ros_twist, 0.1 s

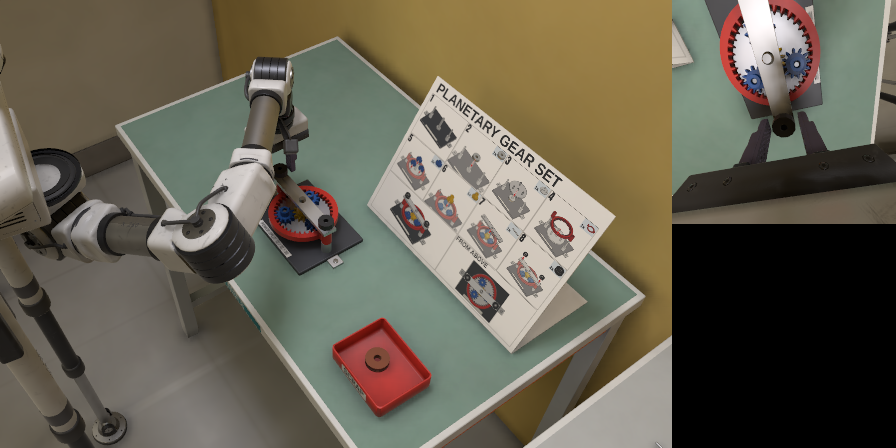R 652 21 955, 0 0 -100, -99 -15 0, 39. Base. Camera 311 -909 1932, 29 59 -76, 90 -44 0

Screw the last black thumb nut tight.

twist: {linear: {x: 0.003, y: -0.004, z: -0.006}, angular: {x: 0.00, y: 0.01, z: 2.02}}
gripper: {position: 0.044}
cmd_vel: {linear: {x: 0.000, y: 0.000}, angular: {z: 0.00}}
